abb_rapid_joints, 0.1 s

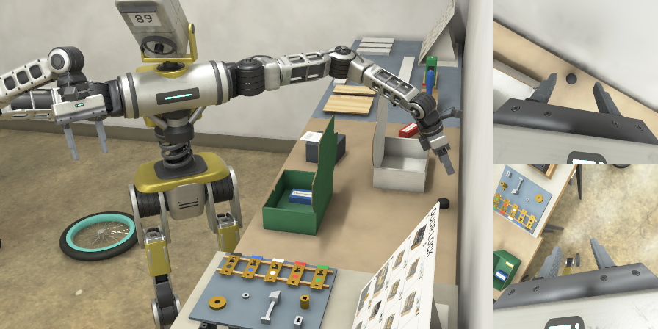R joints 126 68 -87 123 -73 98 -132, 365 -252 421, 34 6 -94, 18 -98 0, 55. L joints 87 98 -105 72 -103 57 -127, 289 744 149, 13 38 -91, 95 -31 0, 70. Torso joints 472. Base. Camera 1646 -217 989, -86 22 -46, 28 96 -6
T_ROB_R: MoveAbsJ [125.7,67.7,-87.5,123.1,-73.3,98.1,-132.2], vmax, fine, tool0;
T_ROB_R: g_MoveTo 55.4;
T_ROB_L: MoveAbsJ [86.9,98.0,-105.1,71.5,-103.4,57.0,-126.8], vmax, fine, tool0;
T_ROB_L: g_MoveTo 69.5;
Set_torso [471.7];
Set_base [0.0,0.0,0.0];

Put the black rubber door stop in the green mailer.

T_ROB_L: MoveAbsJ [82.2,94.4,-110.8,68.3,-99.9,47.9,-124.3], vmax, fine, tool0;
T_ROB_L: g_MoveTo 72.5;
Set_base [0.1,0.0,0.0];
